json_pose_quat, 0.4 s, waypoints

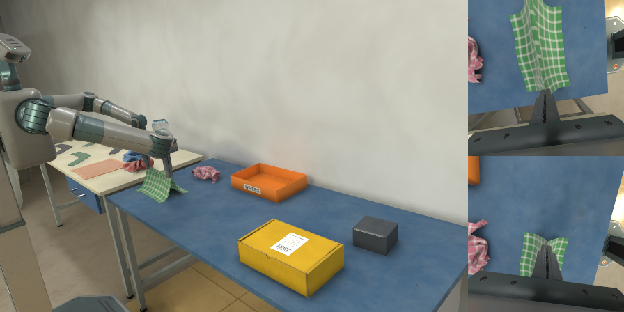R 615 -118 123, 1 0 -100, -100 3 -1, 2. L 622 124 122, 2 0 -100, -100 3 -2, 2. Base. Camera -236 -1673 751, 61 73 -31, 74 -66 -11
{"right": {"position": [0.615, -0.118, 0.123], "rotation": [0.005, -0.698, 0.716, -0.005], "gripper": 0.002}, "left": {"position": [0.622, 0.124, 0.122], "rotation": [0.005, -0.697, 0.717, -0.006], "gripper": 0.002}, "base": [0.000, 0.000, 0.000]}

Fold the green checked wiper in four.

{"right": {"position": [0.665, -0.122, 0.173], "rotation": [0.029, -0.702, 0.711, -0.032], "gripper": 0.001}, "left": {"position": [0.672, 0.119, 0.172], "rotation": [0.029, -0.702, 0.711, -0.031], "gripper": 0.001}}
